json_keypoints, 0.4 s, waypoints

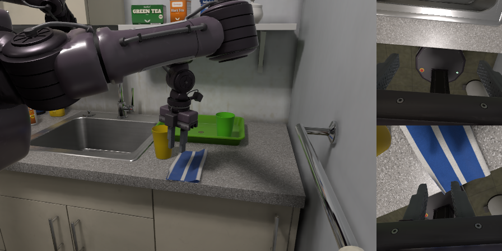R 475 -312 94, 1 7 -100, -38 -92 -7, 32. L 497 52 253, 0 0 -100, 0 -100 0, 110. Camera -291 -531 441, 92 22 -33, 23 -97 0
{"right": {"points": [473.3, -320.3, 213.3, 484.9, -287.7, 95.4, 465.2, -335.8, 91.7]}, "left": {"points": [497.6, 51.6, 373.0, 497.4, -13.0, 252.9, 497.5, 117.0, 253.2]}}

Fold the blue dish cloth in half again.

{"right": {"points": [518.9, -333.3, 242.3, 540.4, -310.6, 123.6, 502.3, -346.1, 121.3]}, "left": {"points": [497.3, 51.7, 373.0, 497.3, -13.0, 252.9, 497.3, 117.0, 253.1]}}
